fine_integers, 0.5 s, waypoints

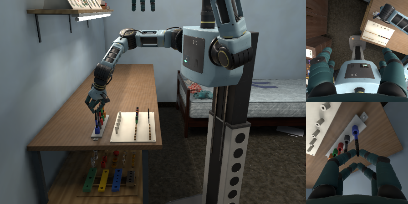R 540 -232 140, 22 -34 -91, 90 44 5, 4, tips 19 -8 131, 19 12 131, -19 7 130, -19 -7 130. L 348 17 620, 0 0 -100, 0 -100 0, 112, tips 19 66 131, 19 -66 131, -19 -66 131, -19 66 131. Base. Camera 635 983 614, -30 -89 -35, -95 32 0
53966,-23218,14050,14643,23294,-2441,373,1871,-808,13117,1857,1185,13098,-1857,671,13024,-1857,-662,13047,34774,1711,61982,-31395,-5,22,11170,1857,6611,13104,1857,-6607,13105,-1857,-6607,13104,-1857,6615,13101,0,0,0

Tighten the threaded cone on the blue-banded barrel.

52221,-22598,14061,27188,9974,-5439,0,1872,-386,12918,1857,591,12892,-1857,389,12894,-1857,-460,12899,34823,1771,61967,-31403,-4,45,11170,1857,6611,13104,1857,-6607,13105,-1857,-6608,13104,-1857,6615,13101,-2,0,0
